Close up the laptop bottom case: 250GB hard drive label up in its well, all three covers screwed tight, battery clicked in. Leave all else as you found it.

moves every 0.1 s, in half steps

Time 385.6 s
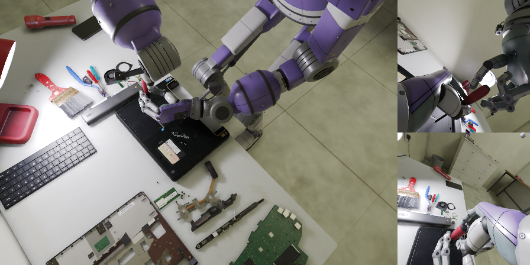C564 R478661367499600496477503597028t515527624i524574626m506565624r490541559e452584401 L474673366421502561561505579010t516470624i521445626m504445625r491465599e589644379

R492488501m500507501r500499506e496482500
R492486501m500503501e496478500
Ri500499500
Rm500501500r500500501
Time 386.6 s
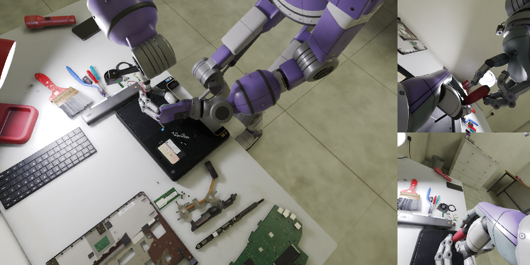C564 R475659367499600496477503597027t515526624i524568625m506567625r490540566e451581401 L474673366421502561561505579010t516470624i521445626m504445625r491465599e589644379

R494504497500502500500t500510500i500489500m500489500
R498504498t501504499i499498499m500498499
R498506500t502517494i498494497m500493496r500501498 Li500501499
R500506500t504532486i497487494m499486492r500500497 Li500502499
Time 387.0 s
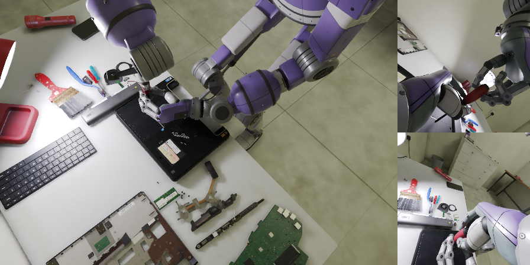C564 R475660366499600496478503597016t515531624i523562625m506563625r490540565e451581401 L474673366421502561561505579010t516470624i521445626m504445625r491465599e589644379

R500506500500502500500t503529487i498486495r500500497 Li500503498
R500506500t504528487i498485495m499485493r500500497 Li500504498
R502506500t505531485i498483493m500483492r500500497
R502506500500502500500t506534482i497481492m500481490r500500497 Li500503500
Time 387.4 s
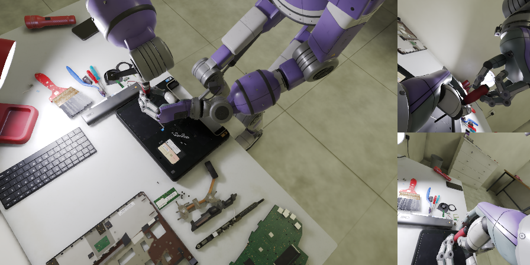C564 R475660366499600497478503598013t515534623i524562624m506562624r490540561e451582401 L474673366421502561561505579009t516470624i521446625m504445625r491465599e589644379

R502506500r500501497
Rm498481491r500501497 Li499504500
Rt504534483 Li499503500
R500506500r500501498
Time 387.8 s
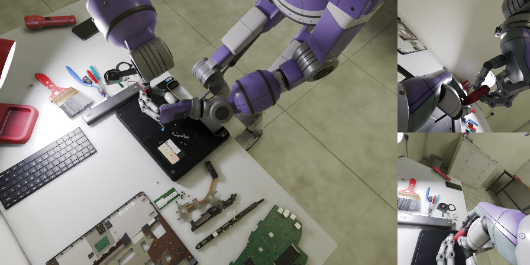C564 R475660366499600497479503598012t514535622i523563624m503561624r490541557e452582401 L474673366421502561561505579009t516470624i521447626m504445625r491465599e589644379

Li500501499
R502506500500508500500 Li501495501
R504508498498548498500 Li501492501
R508510499498592496500e489524529 Li501492501
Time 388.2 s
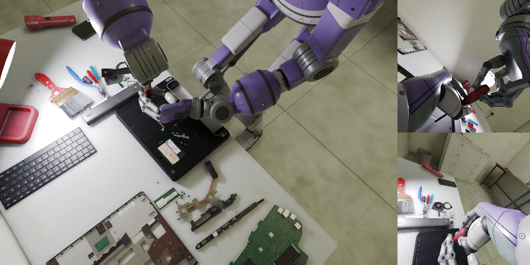C564 R476660366499600496492504600012t514535622i523562624m502560624r490542556e451583402 L474673366421502561561505579011t516470624i521442627m504445625r491465599e589644379

R504512500499616494500e481524544 Li500501499
R502512500499612494500e478524554 Li500505499
R498512500500574496500e486518541 Lr500500501
R498512500500530498500t513534483i498485494m503480490r500501499 Li500503499r499500502
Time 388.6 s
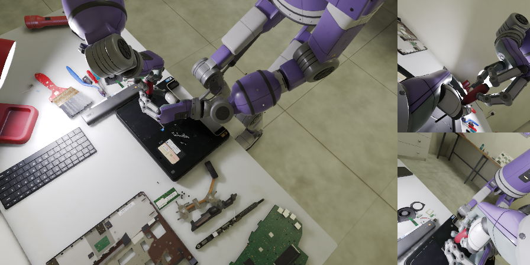C564 R476661366499600497560503580010t508535622i522557623m503563624r490542556e448587411 L474673366421502561561505579010t516470624i521444626m504445625r491465598e590644379

R500510498i499488496m503479490 Lr499500503
hold
R500510500498508500500t514534483
R498510504498544498500 Lr501499502
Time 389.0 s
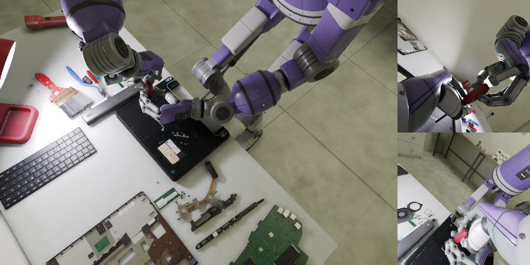C564 R476661366500600496565503576009t506535622i524555623m512564624r490543555e447587412 L474673366421502561561505579010t516470624i521446625m504445625r490466600e590644379

R495510508500574496500t517533483i497492496 Lr501498501
R495510506500560498500t519532484i497494497e487506547
Rt521531485i498496498m493479489 Lr500497500
Rt522530485m493478489 Lr500498499
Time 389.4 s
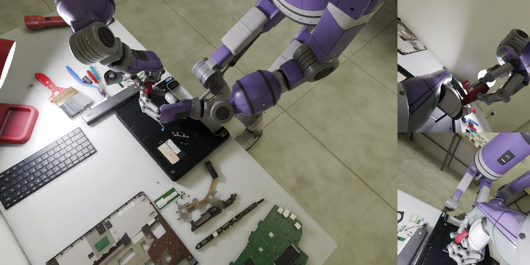C564 R476661367500600497586502551009t508535622i523555622m503564624r490543555e445588420 L474673366421502561561505579010t516470624i521446625m504445625r491464599e590644379

R498508500t522532484i498495498 Lr500499499
R498506500500502500500t512533482i498490496m505482492 Lr500501499
Rt498527486i497482493m505483493 Lr499502500
R500502500500496500500t491515493i498486495m504488496 Li499502500
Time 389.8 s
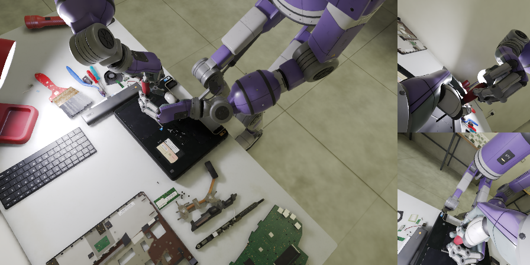C564 R476662367500600497586501551000t529551616i523556623m503555622r490543555e445588420 L474673366421502561561505579011t516470624i522443626m504445626r490465599e589644379

R498502500500472502500t490511496i498488496m503489496 Li499504500r500501501
R496502500500446504500t491513494i498488495 Li499506499m500502500
R496502498499432506500t491511496i499488496m500489495 Li499508498m500501500
R496502496501432506500t490505499i500491497m499493497e517490449 Li499511496m500503499
